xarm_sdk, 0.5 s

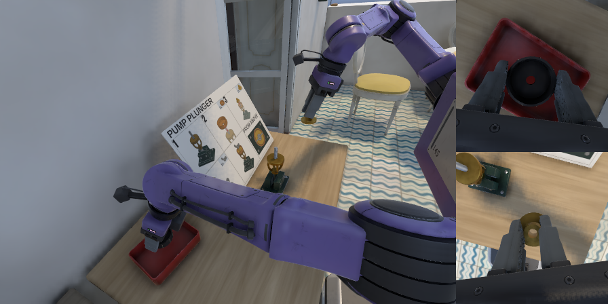R 435 -142 208, 30 8 -95, 27 -96 0, 21. L 741 280 72, 40 2 -92, 5 -100 0, 57. Base. Camera 433 511 547, 32 -73 -60, -94 -32 -10
right.set_servo_cartesian([435.1, -142.4, 208.0, 179.9, -18.0, 15.8])
right.set_gripper_position(192)
left.set_servo_cartesian([741.0, 279.9, 72.3, -179.8, -23.8, 2.8])
left.set_gripper_position(515)
base.move(0.0, 0.0, 0.0)

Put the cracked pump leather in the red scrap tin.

right.set_servo_cartesian([435.2, -142.7, 208.3, 180.0, -18.0, 15.8])
right.set_gripper_position(0)
left.set_servo_cartesian([741.1, 279.1, 41.4, -179.9, -23.7, 2.7])
left.set_gripper_position(425)
